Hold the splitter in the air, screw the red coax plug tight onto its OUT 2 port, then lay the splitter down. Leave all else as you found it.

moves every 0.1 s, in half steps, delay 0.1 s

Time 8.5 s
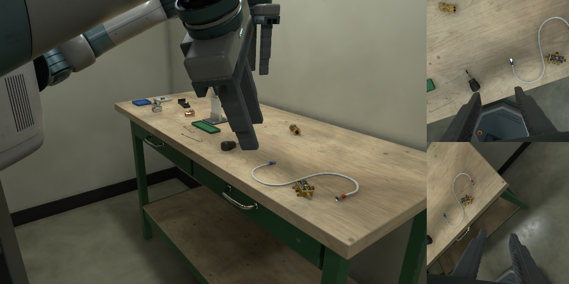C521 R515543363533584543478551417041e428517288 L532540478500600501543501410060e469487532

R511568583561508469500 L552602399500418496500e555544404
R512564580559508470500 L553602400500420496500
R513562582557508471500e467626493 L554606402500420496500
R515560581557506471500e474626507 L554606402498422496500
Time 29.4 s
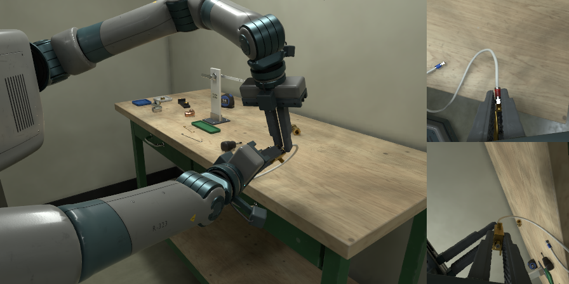C521 R533572414559508580451583528016e438544298 L541574426526594522583489446012e483495485

R497498506485498481500e506498506 L499498503
R498496505471496459500 L498500501498500501500
R497496504450492429500e503508505 L498500501496502505500
R497496504434490408500e500518504 L498500501490504508500
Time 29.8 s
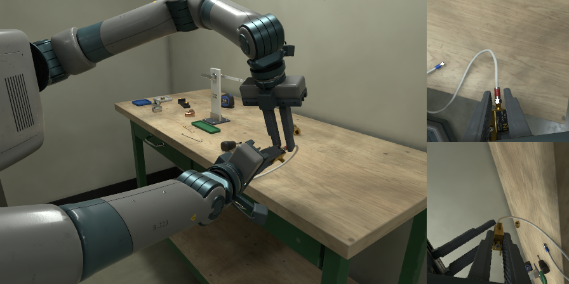C521 R533572414559508580459589521016e438545299 L541573426527594521583488446022e483494485

R496496505421490393500e496526502 L498500501487504509500
R496496505415488387500e495532503 L498502501484504509500
R496496505414488385500 L497502499484504509500
R496496502413488383500 L497502499483506511500
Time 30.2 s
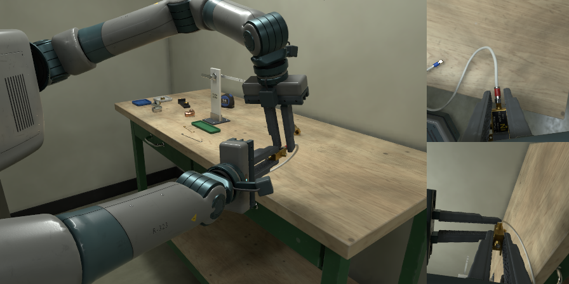C521 R533572415559508580512597481016e437549299 L542574426523596515583489445022e484496489

R496498502416488384500 L496502500483506511500
R496498502416488384500 L498502501483506511500
R496496502416488384500 L498502501484504509500
R496496502414488385500 L498502501486504508500
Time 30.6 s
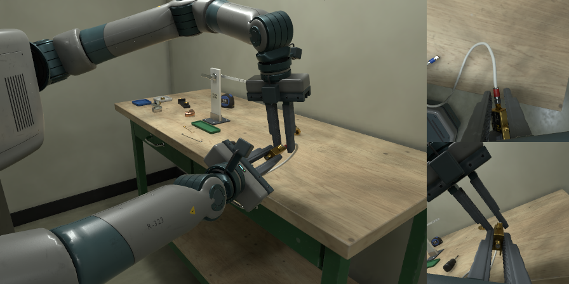C521 R533572415559508581568550446016e436554299 L541574425517598505582489443022e484499494

R496496502414488385500 L498500501489504506500
R496496502414488385500
R496498502417488386500 L497498499496502502500
R496498502417488386500
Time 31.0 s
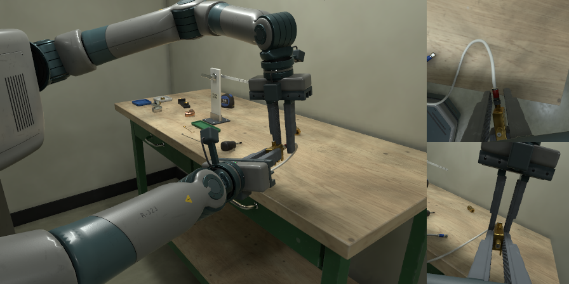C521 R533572415559509581579470446016e436554299 L542575425513599499581488442022e485501497

R496498502417488386500
R498498501416488384500
R498498501416488384500
R498498501414488385500
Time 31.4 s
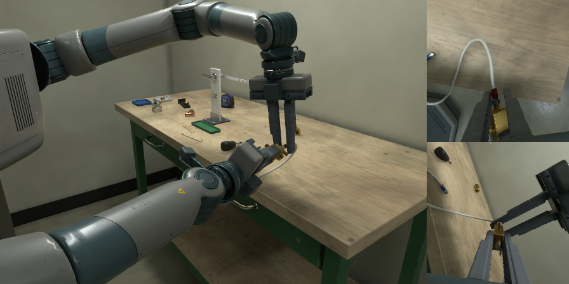C521 R533572415559509581539410481016e436555299 L542575425513599498580488442022e485501497

R498496501414488385500
R496496502414488385500
R496498502417488386500
R498498501417488386500 L496498502
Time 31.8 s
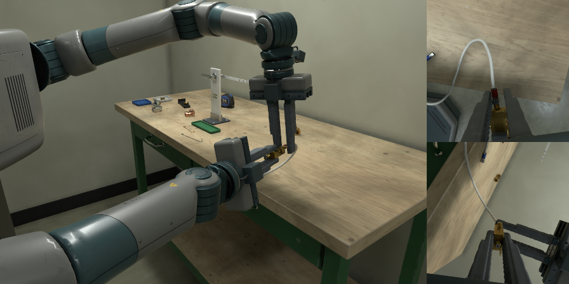C521 R533572415559509580474408529016e436555299 L542575425513599498581488442022e485501497

R498498501417488386500
R498498501416488384500
R498498501414488385500
R498498501416488389500
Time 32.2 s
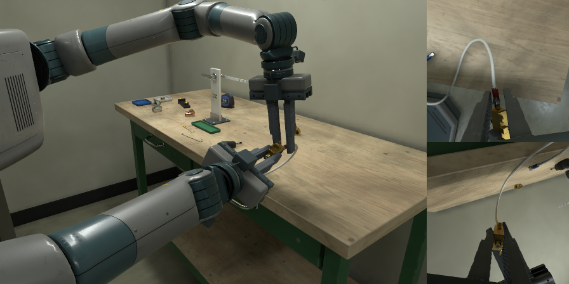C521 R533572415559508580426465558016e435556299 L541575425513599498581488442022e485501497

R498498501430490406500
R498498501447492429500 L498498501500500500478
R496498502470496457500
R496498502484498479500
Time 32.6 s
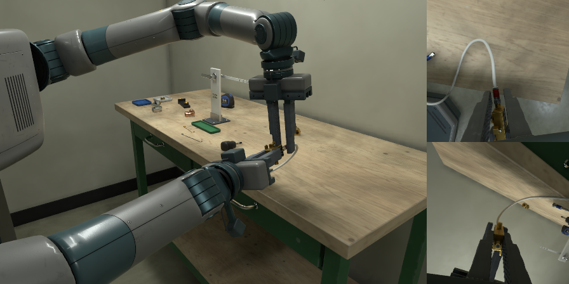C521 R533572415559508580423534553016e435557299 L541575425513599498581488442022e485501497

hold
R495496503 L498496501
hold
R495496503502498504500
R495498503514500517500
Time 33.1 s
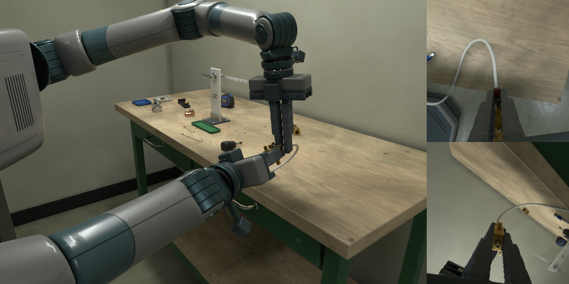C521 R533572415560508580426545550016e435556299 L541575425513599498580488442010e485501497

R495498503530504538500
R495498503551506568500
R495496503569508592500
R495496503580510609500
